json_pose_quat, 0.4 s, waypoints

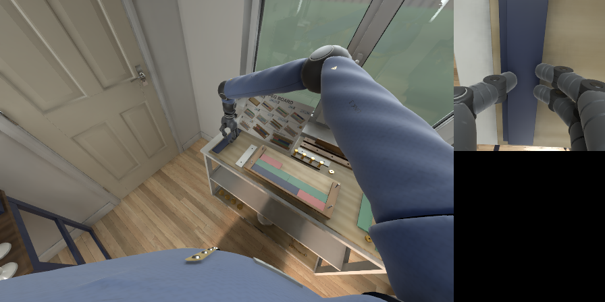R 848 171 785, 0 0 -100, -41 -91 0, 22, tips 0 -28 177, 15 17 179, -15 17 179. Base. Camera 134 16 1515, 63 15 -76, 23 -97 0
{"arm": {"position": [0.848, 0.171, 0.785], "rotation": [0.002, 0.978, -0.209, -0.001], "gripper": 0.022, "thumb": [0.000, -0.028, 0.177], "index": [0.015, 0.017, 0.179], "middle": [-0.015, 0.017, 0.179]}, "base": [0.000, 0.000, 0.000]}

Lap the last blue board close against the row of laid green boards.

{"arm": {"position": [0.847, 0.171, 0.789], "rotation": [-0.001, 0.978, -0.210, 0.002], "gripper": 0.007, "thumb": [0.000, -0.015, 0.173], "index": [0.015, 0.010, 0.175], "middle": [-0.015, 0.010, 0.175]}, "base": [0.000, 0.000, 0.001]}
